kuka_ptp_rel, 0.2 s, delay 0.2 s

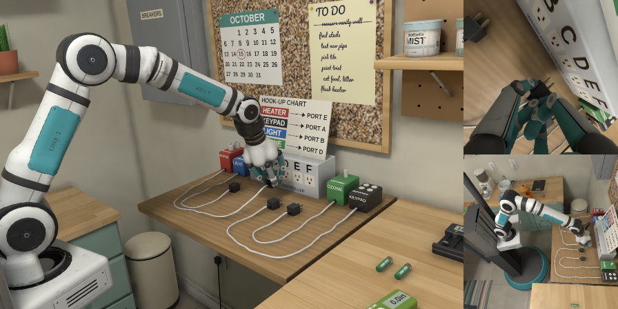R joints 23 26 95 8 38 73, 665 -232 67, 36 -6 -93, -19 -98 0, 19, tips 0 -23 152, -20 7 93, 8 12 148, -8 12 148, 13 4 122. Torso joints 608. Camera -284 -790 522, 77 56 -32, 56 -82 -10

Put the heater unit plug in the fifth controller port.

PTP_REL {A1 0.48, A2 0.67, A3 -1.05, A4 -0.28, A5 0.42, A6 0.12}
GRIP(4.1)
